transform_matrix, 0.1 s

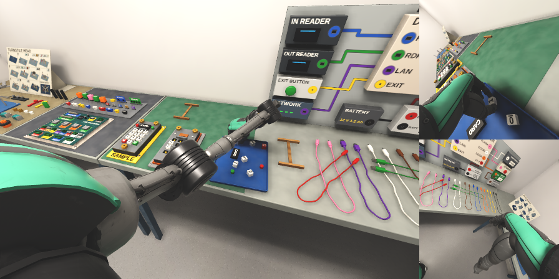R 289 -398 363, -1 1 -100, 94 -34 -1, 96, tips 15 -12 123, 21 106 124, 4 106 125, -13 107 122, -28 104 102. L 639 264 25, 3 5 -100, -16 -99 -6, 7, tips 15 -30 125, 15 -61 126, 6 -44 74, -10 -40 66, -22 -39 60. Base. Camera 96 47 505, 64 43 -64, 54 -84 -3
right matrix: 0.336 0.942 -0.009 0.289 0.942 -0.336 0.007 -0.398 0.003 -0.011 -1.000 0.363; gripper: 0.096; thumb: 0.015 -0.012 0.123; index: 0.021 0.106 0.124; middle: 0.004 0.106 0.125; ring: -0.013 0.107 0.122; little: -0.028 0.104 0.102
left matrix: 0.987 -0.157 0.027 0.639 -0.158 -0.986 0.052 0.264 0.019 -0.055 -0.998 0.025; gripper: 0.007; thumb: 0.015 -0.030 0.125; index: 0.015 -0.061 0.126; middle: 0.006 -0.044 0.074; ring: -0.010 -0.040 0.066; little: -0.022 -0.039 0.060
base: 0.000 0.000 0.000

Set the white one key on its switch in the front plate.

right matrix: 0.336 0.942 -0.010 0.289 0.942 -0.336 0.007 -0.398 0.003 -0.011 -1.000 0.362
left matrix: 0.987 -0.157 0.026 0.639 -0.158 -0.986 0.052 0.264 0.018 -0.055 -0.998 0.025; gripper: 0.000; thumb: 0.016 -0.044 0.120; index: 0.018 -0.048 0.122; middle: 0.006 -0.044 0.071; ring: -0.010 -0.040 0.063; little: -0.021 -0.040 0.058
